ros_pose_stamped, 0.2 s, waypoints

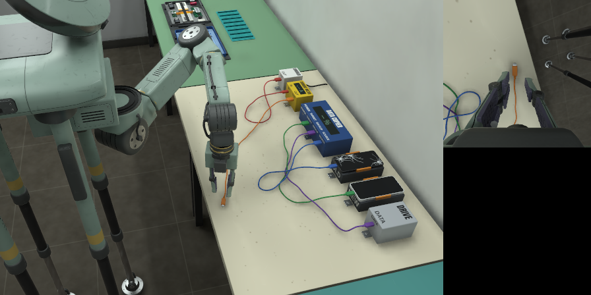R 474 -140 54, 0 0 -100, -94 34 0, 30. Base. Camera 258 -994 972, 18 73 -66, 97 -24 0
pose: {position: {x: 0.4742, y: -0.1396, z: 0.0538}, orientation: {x: -0.573, y: 0.820, z: -0.001, w: 0.001}}
gripper: {position: 0.0298}
base: {forward: 0.0000, left: 0.0000, turn_left: 0.000}

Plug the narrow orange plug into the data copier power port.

pose: {position: {x: 0.4749, y: -0.1396, z: 0.0532}, orientation: {x: -0.574, y: 0.819, z: -0.002, w: 0.000}}
base: {forward: 0.0018, left: 0.0000, turn_left: 0.000}
